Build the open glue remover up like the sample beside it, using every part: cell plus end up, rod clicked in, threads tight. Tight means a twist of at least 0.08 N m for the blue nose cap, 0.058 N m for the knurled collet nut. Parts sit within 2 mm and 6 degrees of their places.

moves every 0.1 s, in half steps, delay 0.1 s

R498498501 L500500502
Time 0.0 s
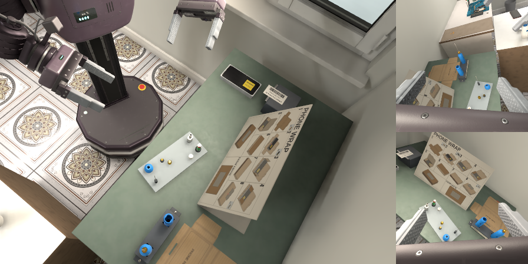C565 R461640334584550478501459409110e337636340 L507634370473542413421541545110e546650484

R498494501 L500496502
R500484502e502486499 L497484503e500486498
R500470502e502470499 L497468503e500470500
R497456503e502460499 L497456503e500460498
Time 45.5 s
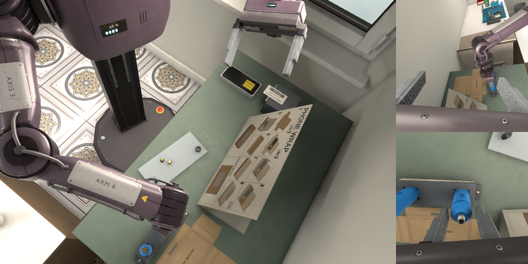C565 R500718273500600500537500593040e433625291 L538604330473542414421541545110e577620446

R498498501500390500500
R498498501500390500500
R498498501500390500500e512474501
R496498501500390500500
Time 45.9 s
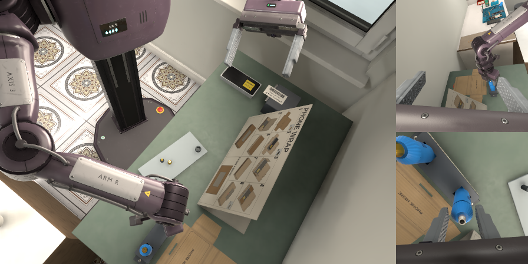C565 R500718273500600500456500590040e434620291 L538604330473542414421541545110e577620446

R498498501500388500500
R498498501500388500500
R498498500500390498500e516472504
R496498501500390498500
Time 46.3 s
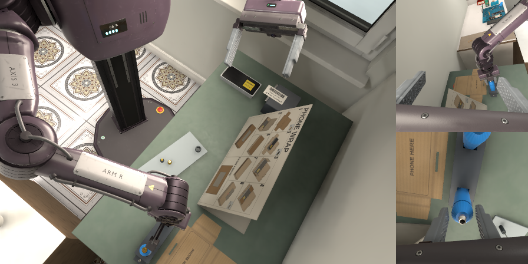C565 R500718273500600500407500536040e436615291 L538604330473542414421541545110e577620445

R498498501500390500500
R498500501498390500500
R498498500500390500500e510496502
R498498501500388500500
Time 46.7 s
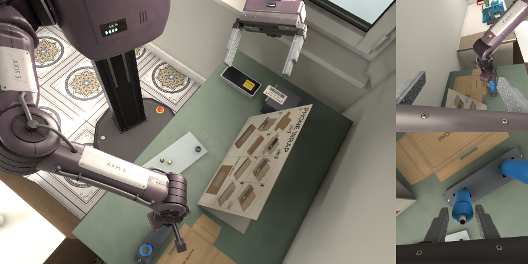C565 R500718273500600500416500446040e439608292 L538604330473542414421541545110e577620446

R496498501500388500500e504502499
R496498501500390500500e501508502
R496500501500390500500e504506499
R498500501500390500500e506506501
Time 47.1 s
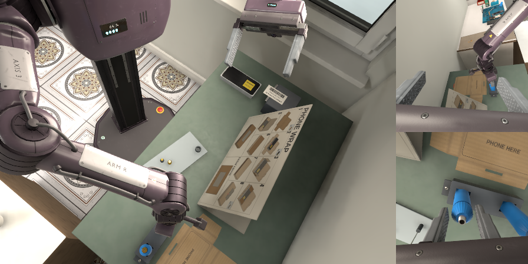C565 R500718273500600500485500401040e439608292 L538604330473542414421541545110e577619446

R498498501500398500486e506500501
R498498500500436500500
hold
R498498501
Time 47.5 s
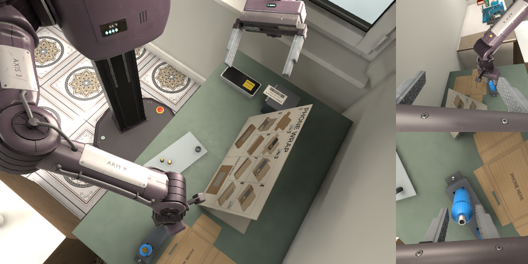C565 R500718273500600499551500414038e439607292 L538604330473542414421541545110e577619446

hold
hold
R496498501500500500493
R498498501500500500504
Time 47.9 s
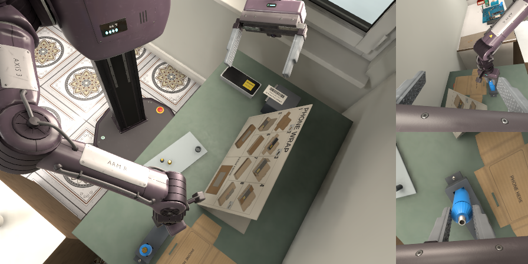C565 R500718273500600499552500415031e439607292 L538604330473542414421541545110e577619446

hold
hold
hold
hold
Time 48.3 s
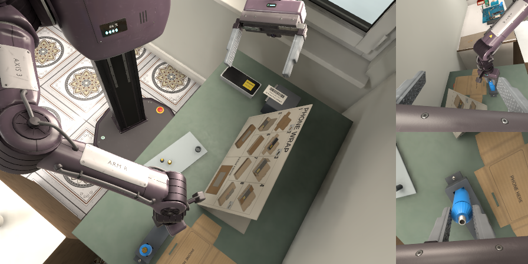C565 R500718273500600499552500415031e439607292 L538604330473542414421541545110e577619446

hold
hold
R496498501500546498500
R496500501500594498500
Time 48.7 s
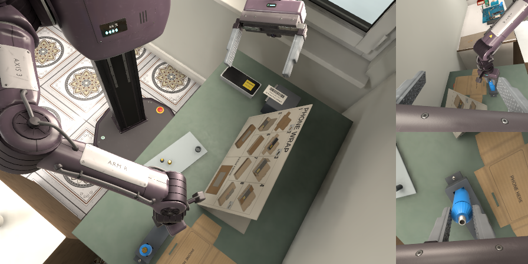C565 R500718273500600499549499413031e439607292 L538604330473542414421541545110e577619446

R496500501500610500500
R498500501500610500500
R498500501500610500500
R498498501500610498500
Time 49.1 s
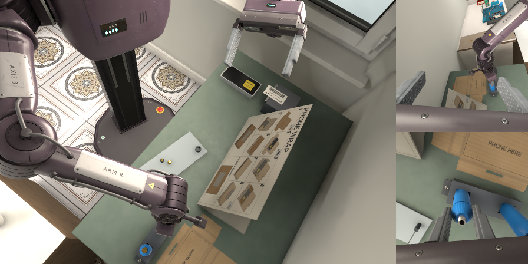C565 R500718273500600499468499405031e436613291 L538604330473542414421541545110e577619446

R498500501500610498500
R498500501500610498500
R498500501500610500500
R498498501500612500500
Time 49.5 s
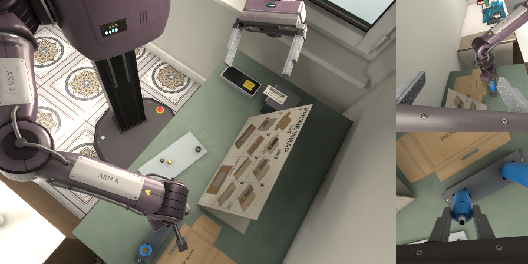C565 R500718273500600499408500460031e434620291 L538604330473542414421541545110e577619446

R498500501500612498500
R498500501500610498500
R498500501500610498500
R498498501500610500500
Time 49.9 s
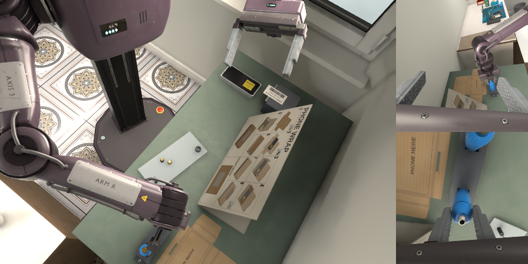C565 R500718273500600500409500542031e432625292 L538604330473542414421541545110e577619446

R498500501500610500500e503512505
R498500501500610500500e503502503
R498500501500612500500e506498501
R498498501498612500500e506498501
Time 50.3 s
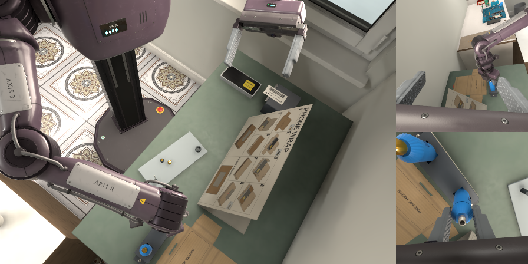C565 R500718273500600500471500596031e432628292 L538604330473542414421541545110e577620446

R498498501498610500500e506500501
R498500500500610498500e504502501
R498500500500612498500e506504501
R498500500500610500500e507504504
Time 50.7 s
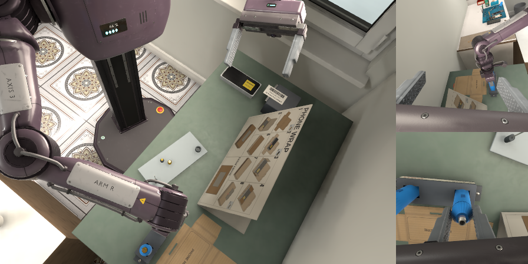C565 R500718273500600500543500590031e432628292 L538604330473542414421541545110e577620446

R498500501500610500500
R498500501498604500514
R496500501500564500508
R496500501500522498500
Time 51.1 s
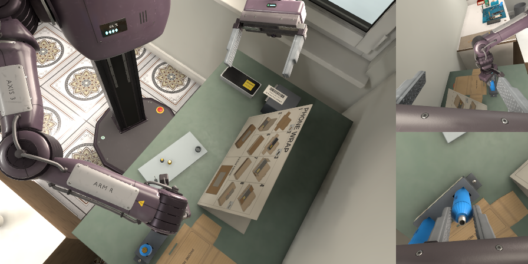C565 R500718273499600500597501524031e432631293 L538604330473542414421541545110e577619446

hold
R498498501
hold
R498498501500492500500
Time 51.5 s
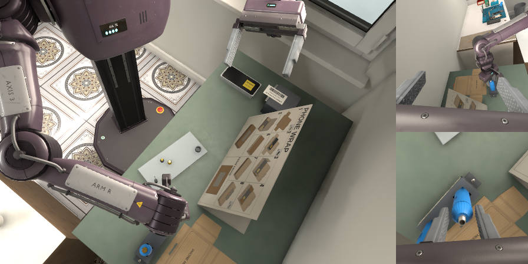C565 R500719273500600500598500520039e431631293 L538604330473542414421541545110e577619446

R498498501500454500500
R498498501500412500500e511478497
R498498501500392500500
R498498501500390500500
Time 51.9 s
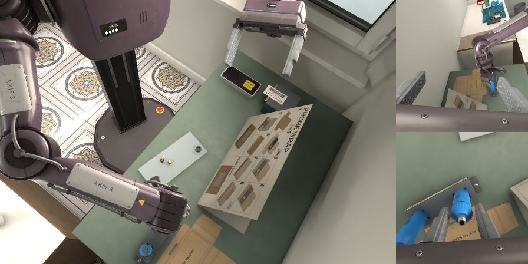C565 R500718273500600500579500561039e432629292 L538604330473542414421541545110e577619446

R498498501500390500500
R496498501500388500500
R496498501500388500500e509474498
R498498501500390500500
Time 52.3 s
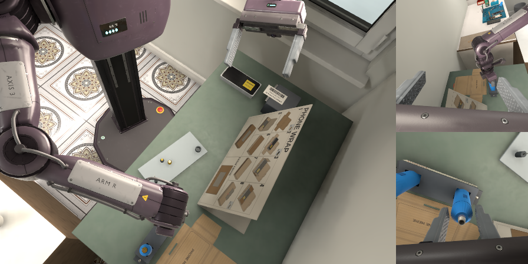C565 R500718273500600500507500600039e433625292 L538604330473542414421541545110e577619446

R498498500500390500500
R498498500500390500500
R498498501500390500500e514476502
R498498501500388498500
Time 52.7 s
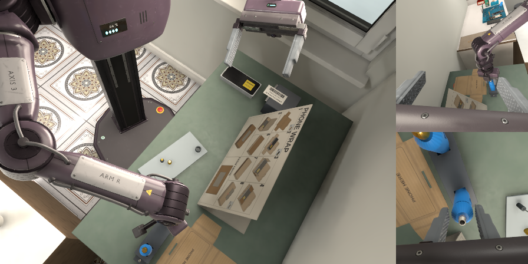C565 R500718273500600500430500572039e435619291 L538604330473542414421541545110e577619446

R498498501500388498500
R496498501500390500500e517472504
R496500501498390500500
R498498501500390500500
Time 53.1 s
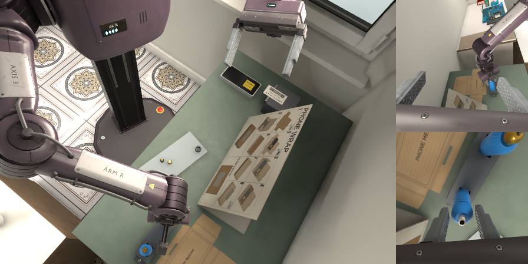C565 R500718273500600500400500495039e437613291 L538604330473542414421541545110e577619446

R498498501500390500500
R498498500500390500500e511492505
R498500501500388500500e508502502
R496498501500390500500e504502501
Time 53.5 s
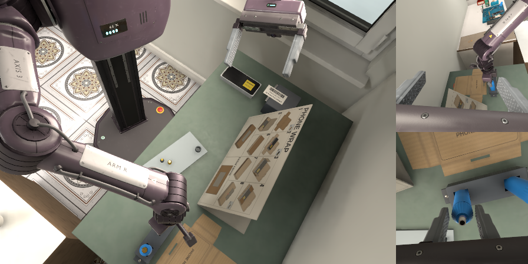C565 R500719273499600500437499422039e439609292 L538604330473542414421541545110e577620446

R496498501500390498500e502502500 Le501504494
R495500503500390500500e504502499
R498498501500388500500e507500504
R500498500500396500487e508504500
